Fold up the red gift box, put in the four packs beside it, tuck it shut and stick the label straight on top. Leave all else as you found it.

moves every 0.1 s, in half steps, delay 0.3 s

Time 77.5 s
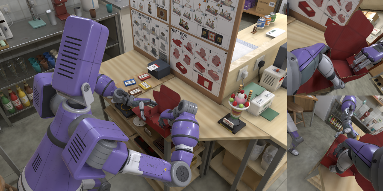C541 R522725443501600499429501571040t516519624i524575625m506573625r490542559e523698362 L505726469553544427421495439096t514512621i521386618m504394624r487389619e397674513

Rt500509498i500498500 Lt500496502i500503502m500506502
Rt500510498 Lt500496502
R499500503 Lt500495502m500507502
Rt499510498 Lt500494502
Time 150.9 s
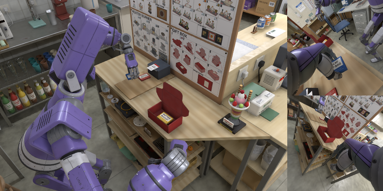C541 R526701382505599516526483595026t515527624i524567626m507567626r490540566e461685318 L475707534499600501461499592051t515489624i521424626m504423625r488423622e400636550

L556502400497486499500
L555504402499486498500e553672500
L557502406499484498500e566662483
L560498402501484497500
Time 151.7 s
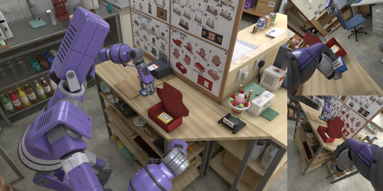C541 R526701382505599516526483595026t515527624i524567626m507567626r490540566e461685318 L499708494499600500442500582051t515489624i521424626m504423625r488423622e424679548

L560510411499494498500
L561520417
L556532427
L537556452
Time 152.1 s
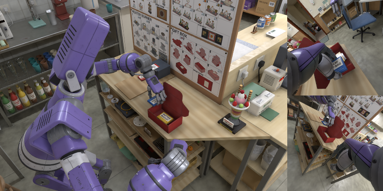C541 R526701382505599516526483595026t515527624i524567626m507567626r490540566e461685318 L511709475499600500437500577051t515489625i521424626m504423625r487423621e444689536

L516572480
L502564499
L498542501
L501522502
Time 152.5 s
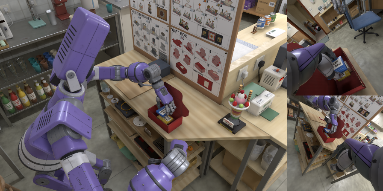C541 R526701382505599516526483595026t515527624i524567626m507567626r490540566e461685318 L519719464500600500436500577051t515489625i521424626m504423625r487423621e452695527

L500514500
hold
hold
hold
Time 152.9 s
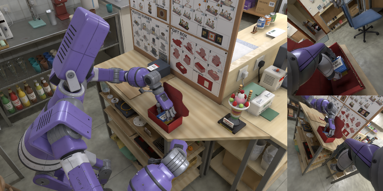C541 R526701382505599516526483595026t515527624i524567626m507567626r490540566e461685318 L519725464500600500436500577051t515489625i521424626m504423625r487424621e450698527

Lt500491499i499506499m500503499r500501500
L500502500t501500500i500501500m500501500r500501500
Lt500501500i500499500m500499500r500499500
Lt500501500i500498500m500498500r500498500
Lt500501500i500497500m500497500r500497500
Lt500502500i500497500m500497500r500497500
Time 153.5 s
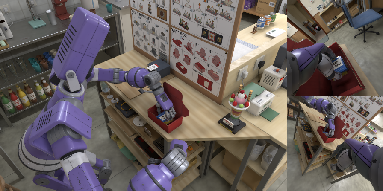C541 R526701382505599516526483595026t515527624i524567626m507567626r490540566e461685318 L519725464500600500436501577053t516491624i521423626m504423625r487424621e449698527

Lt499507500i500488500m500491500r500490500
Lt499505500i500487499
Lt500501500i500488499m500494500r501493500
Lt500498500i500498500
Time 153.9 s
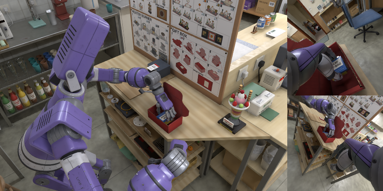C541 R526701382505599516526483595026t515527624i524567626m507567626r490540566e461685318 L519725464500600499436500577061t516494625i521418626m504418625r487418621e449698527

Li500503500
hold
L500480500
L497444499
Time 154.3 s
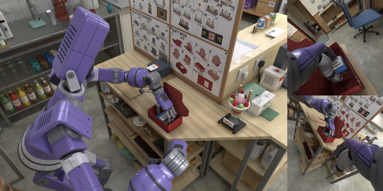C541 R526701382505599516526483595026t515527624i524567626m507567626r490540566e461685318 L519725464500600500436500577070t515495625i521409625m504412625r488412621e449698527

L491420508
L479424523
L464442543
L451464560
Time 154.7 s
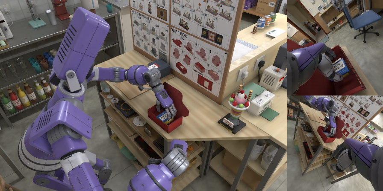C541 R526701382505599516526483595026t515527624i524567626m507567626r490540566e461685318 L519716464500600500436501577068t515495625i521411625m504412625r488411621e452694528

L442482572501500502500
L436490582501502502500
L433494586501504502500
L435496585500504500500
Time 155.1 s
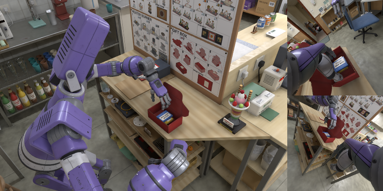C541 R526701382505599516526483595026t515527624i524567626m507567626r490540566e461685318 L509707476501600500436500577068t515495625i521411625m504412625r488411621e443688538

L436496582498504501500
L439496576499504503500
L444496568501506502500e409354530
L454498560501506502500e430312514
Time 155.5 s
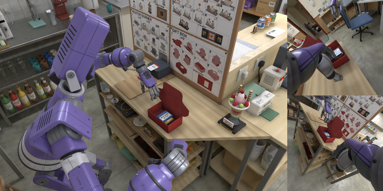C541 R526701382505599516526483595026t515527624i524567626m507567626r490540566e461685318 L495706493501600500438501579068t515495625i521411625m504412625r488411621e420676549

L460496552e455332493
L463496553
L461496565500502500500
L455500583500504500500t500501500m500499500r500499501
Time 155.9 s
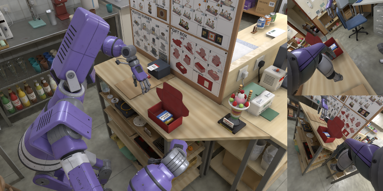C541 R525701382505599516526483595026t515527624i524567626m507567626r490540566e461686318 L485705506500600500441500581068t515495625i521411625m504412625r488411621e406643552

L464498598500504500500t500504500i500496500m500496500r500496501
L483500604501506502500m500496500r500496500
L505502607501506502500
L526506603501506502500
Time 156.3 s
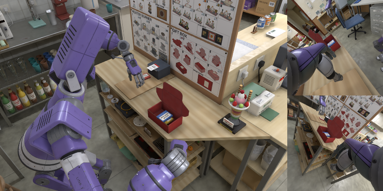C541 R525701382505599516526483595026t515527624i524567626m507567626r490540566e461685318 L477704522501600500442501582071t515496625i521411625m504411625r488410622e397632549

L539506602501506502500
L544508599501506502500
L544508595
L539508581503504501500
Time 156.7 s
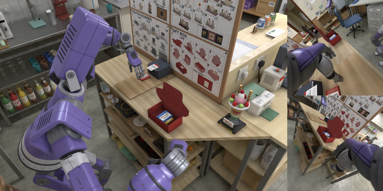C541 R526701382505599516526483595026t515527624i524567626m507567626r490540566e461685318 L481705544500600500446501584076t515499625i521408625m504408625r488407621e401641551

L530506561
L519506538501502502500
L512504521
hold
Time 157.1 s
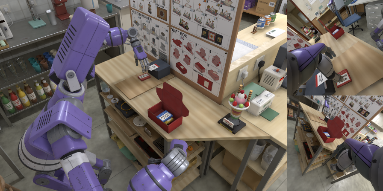C541 R526701382505599516526483595026t515527624i524567626m507567626r490540566e461685318 L488706561501600499449501586076t515499625i521408625m504408625r488407621e413661553

L502500503
hold
L500500500
hold
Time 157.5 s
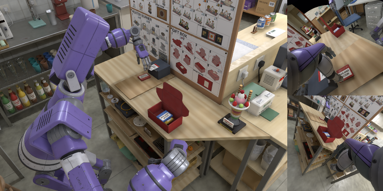C541 R526701382505599516526483595026t515527624i524567626m507567626r490540566e461685318 L490706564500600499449500586076t515499625i521408625m504408625r488407621e417664552

hold
L498524508
L493560520500502500500
L493586520500504500500
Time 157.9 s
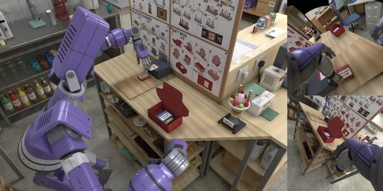C541 R526701382505599516526483595026t515527624i524567626m507567626r490540566e461685318 L490706564500600500449500586076t515499625i521408625m504408625r488407621e417664552

L495592512
L499578503
L500556500
L500536500
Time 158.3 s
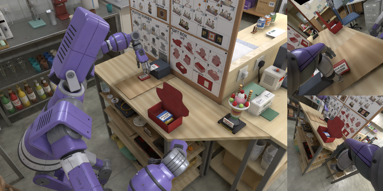C541 R526701382505599516526483595026t515527624i524567626m507567626r490540566e461685318 L488722567500600499450501587076t515499625i521408625m504408625r488407621e419670551

hold
hold
Li500502500m500501500r500501500
Lt500495500i500507500m500506500r500507500
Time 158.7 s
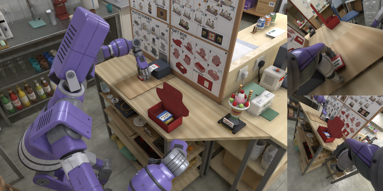C541 R526701382505599516526483595026t515527624i524567626m507567626r490540566e461685318 L488729567500600500450501587076t515499625i521408625m504408625r488407621e420673550

Lt500489500i500512500m500512500r500512500
Lt500489500i500513500m500512500r500512500
Lt500489500i500506500m500511500r500505500
Lt500490500i500505500m500505500r500505500
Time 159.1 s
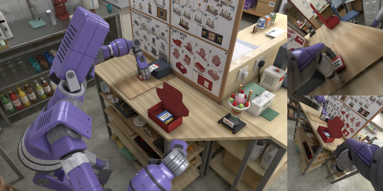C541 R526701382505599516526483595026t515527624i524567626m507567626r490540566e461685318 L488729567500600500450500587068t515496625i521414625m504412625r488414621e420673550

L502504499t500501500i500501500m500499500
Lt500494500i500504500m500501500r500506500
Lt501487499i500507499m500503500r500501500
Lt501482498i499509499m500504499r500501500
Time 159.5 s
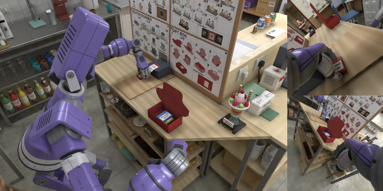C541 R526701382505599516526483595026t515527624i524567626m507567626r490540566e461685318 L488729568500600500450500587054t515490625i521422625m504421625r488421621e420673550

Lr500502500
Lt500481498i499512499m500506499
hold
L500492500
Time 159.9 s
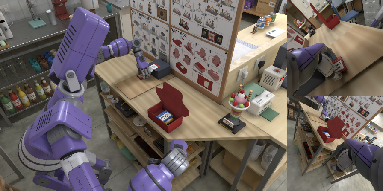C541 R526701382505599516526483595026t515527624i524567626m507567626r490540566e461685318 L488729568500600500450500587052t516488624i521423625m504422625r488421622e421673550

L500476500
L500448500
L500426500
L500418500
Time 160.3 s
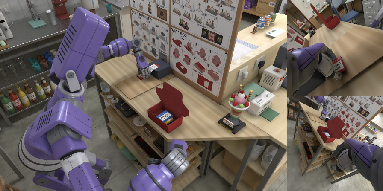C541 R526701382505599516526483595026t515527624i524567626m507567626r490540566e461685318 L489727568500600500450500587051t515489624i521424626m504423625r487422622e420672550

L500424500
L500442500
L500462500
L500480500
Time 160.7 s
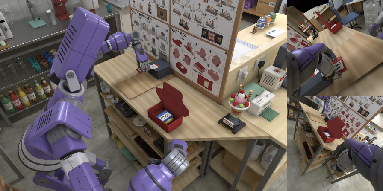C541 R526701382505599516526483595026t515527624i524567626m507567626r490540566e461685318 L488712568500600500450500587051t515489624i521424626m504423625r487422622e419667552

hold
L500498500
hold
hold
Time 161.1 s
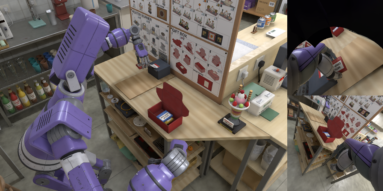C541 R526701382505599516526483595026t515527624i524567626m507567626r490540566e461685318 L488706568500600500450500587051t515489624i521424626m504423625r487422622e419666552

L482496464500498500500t499482498i500511498r500503499
L466494423502496499500
L453492396500496500500e406350500
L452492390498494501500e432356485
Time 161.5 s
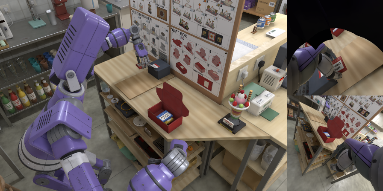C541 R526701382505599516526483595026t515527624i524567626m507567626r490540566e461685318 L488706565500600500450500586051t515489624i521424626m504423625r487422622e416664552

L454496393496492500500e445388476
L458496393496494500500
L472498389497494499500
L492498388497494499500
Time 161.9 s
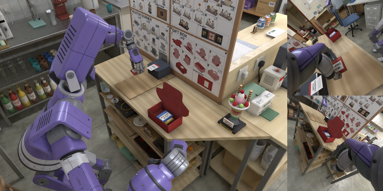C541 R526701382505599516526483595026t515527624i524567626m507567626r490540566e461685318 L478705544500600501447499585051t514489624i521424626m504423625r487422621e400636550

L519502391498494501500
L539504398498494501500e542506509
L549504413e553518514
L551504428499496498500e554530515
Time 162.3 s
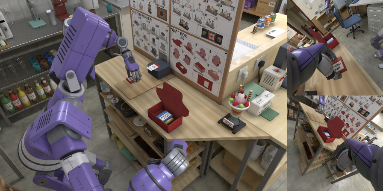C541 R525701382505599516526483595026t515527624i524567626m507567626r490540566e461686318 L476704521500600501443499582051t514489624i521424626m504423625r487422621e398629548

L550504438499494498500e555532513
L548506443e565506502
L547506444499496498500e576464485
L548504443499496498500
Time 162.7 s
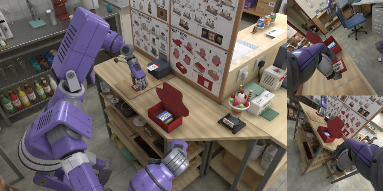C541 R526701382505599516526483595026t515527624i524567626m507567626r490540566e461685318 L487705505499600501440499580051t514489624i521424626m504423625r487422621e410633550

L556504432499496498500
L568506421499496498500
L572510411499496498500
L574510410499496498500
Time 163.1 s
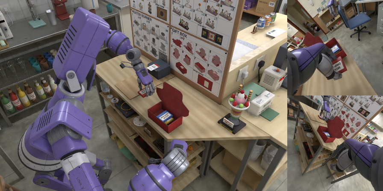C541 R526701382505599516526483595026t515527624i524567626m507567626r490540566e461686318 L497706492499600500438499579051t514489624i521424626m504423625r487422621e427624546

L572512411
L569518415e597496427
L552540437e578520447
L533562461e564536462
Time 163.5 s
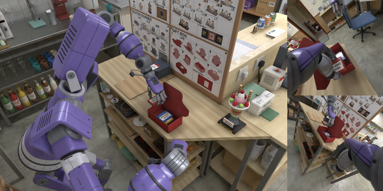C541 R526701382505599516526483595026t515527624i524567626m507567626r490540566e461686318 L512709474499600500437499577051t514489624i521424626m504423625r487422621e452617531

L514560485e539534480
L505540497e521526493
L501522502e509514500
L501512502e504508500
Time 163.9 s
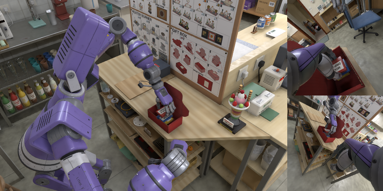C541 R526701382505599516526483595026t515527624i524567626m507567626r490540566e461686318 L519719464499600500436500577051t514489624i521424626m504423625r487422621e465622522

Le503508501
L501504502
hold
hold
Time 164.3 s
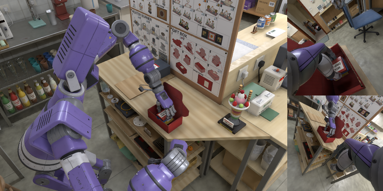C541 R526701382505599516526483595026t515527624i524567626m507567626r490540566e461686318 L519723464500600500436500577051t514489624i521424625m504423625r487422621e466625523

hold
Lt500489499i500506499m500503500r500501500
Lt500499500i500501500m500501500r500501500
Lt500501500i500499500m500499500r500499500
Lt500501500i500498500m500498500r500498500
Lt500501500i500498500m500497500r500497500
Lt500502500i500497500m500497500r500497500
Lt500507500i500490500m500492500r500491500
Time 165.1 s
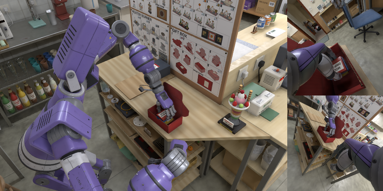C541 R526701382505599516526483595026t515527624i524567626m507567626r490540566e461685318 L519723464500600500436500577055t515491624i521422626m504421625r487421621e466625523

Lt500505500m500492500
Lt500501500
hold
hold
hold
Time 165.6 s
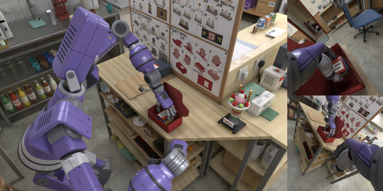C541 R526701382505599516526483595026t515527624i524567626m507567626r490540566e461685318 L519723464500600500436500577069t515497625i521413626m504413625r487412621e466625523

L499484498e492500509
L497452499e473502529
L491432508e454506549
L478434526e441510558
L464450541
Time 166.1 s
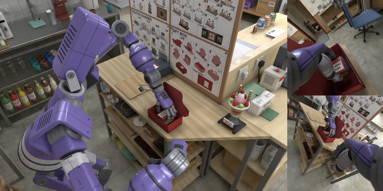C541 R526701382505599516526483595026t515527624i524567626m507567626r490540566e461686318 L519720464500600500436500577069t515495625i521412626m504412625r487411621e464625525

L449466547
L442474548
L440476548
L445478545
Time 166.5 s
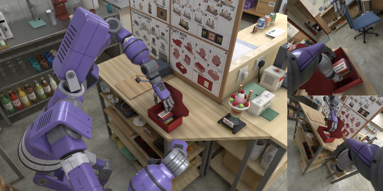C541 R526701382505599516526483595026t515527624i524567626m507567626r490540566e461685318 L514708470501600500436500577069t515495625i521412626m504412625r487411621e450626537

L451480539
L460484531
L472490520
L485494513
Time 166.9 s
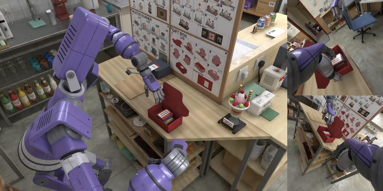C541 R526701382505599516526483595026t515527624i524567626m507567626r490540566e461686318 L502703480501600500436501577069t515495625i521412626m504412625r487411621e433630546

L494498506
hold
hold
hold
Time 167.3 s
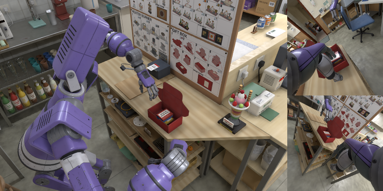C541 R526701382505599516526483595026t515527624i524567626m507567626r490540566e461686318 L497700484501600500436500577069t515495625i521412626m504412625r487411621e427633549

B500498503
B500494508
B501488515
B501483522
B501479528
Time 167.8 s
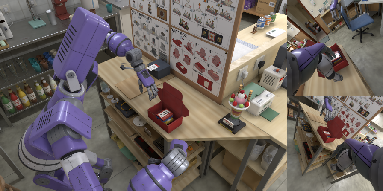C541 R526701383505599516525483595026t515527624i524567626m507567626r490540566e462685318 L496701484500600500436500577069t515495625i521412626m504412625r487411621e426633548

B502475533
B502472538
B502469542
B503466546
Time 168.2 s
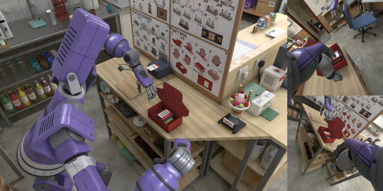C541 R530701384503599516519483597026t515527624i524567626m507567626r490540566e472685315 L493701483500600500431500572069t515495625i521412626m504412625r487411621e418633541

B503464548
B503463549
B503461552
B504461552
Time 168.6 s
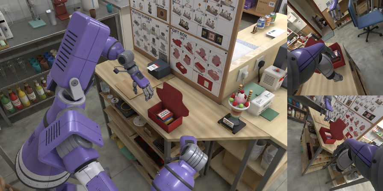C541 R537701387501599517506483598026t515527624i524567626m507567626r490540566e489685311 L488701481500600500422500563069t515495625i521412626m504412625r487411621e406633529

B504461552
B503463549
B503466546
B503468543
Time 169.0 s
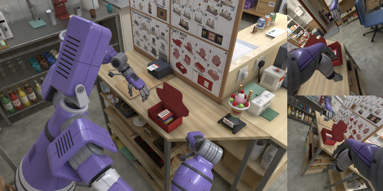C541 R545701392499599517491483598026t515527624i524567626m507567626r490540566e510685310 L483701478500600500414500551069t515495625i521412626m504412625r487411621e394633513

B502471539
B501475533
B501479529
B501483523
